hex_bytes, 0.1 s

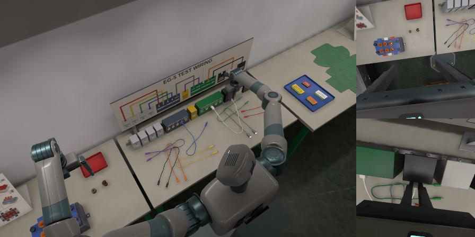R 347 1458 1195, 0 100 0, 85 0 52, 16. L -463 970 375, 0 100 0, 85 0 53, 128. Base. Camera 1513, -3 82 57, 100 4 0

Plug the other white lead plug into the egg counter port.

8278017FE800800800FF6800800800800800800000800800800
